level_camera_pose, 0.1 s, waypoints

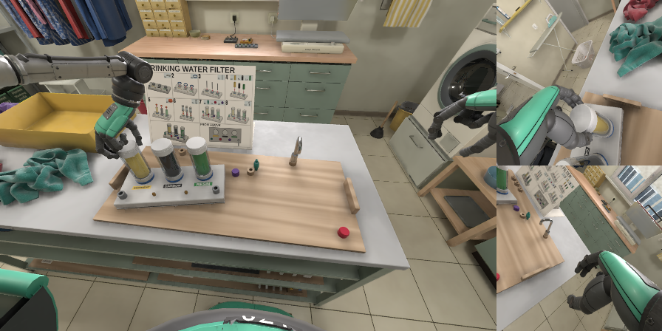R 428 262 309, -1 100 2, -39 -2 92, 44, tips 15 17 124, 24 76 125, 7 76 126, -10 40 66, -21 39 60. L -353 363 406, 0 100 0, 72 0 69, 53, tips 15 -11 125, 24 -79 126, 6 -79 126, -10 -40 66, -22 -39 59. Base. Head 7 45. Camera 1393, 0 74 68, 100 1 0
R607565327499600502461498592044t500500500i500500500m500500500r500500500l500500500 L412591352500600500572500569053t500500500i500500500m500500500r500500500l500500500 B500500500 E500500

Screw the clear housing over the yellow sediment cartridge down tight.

R607565327499600502461498592045t500499500l500499500 L412591352500600500573500569035t501475496i499513498m500512497r500500495l501499497 E503499
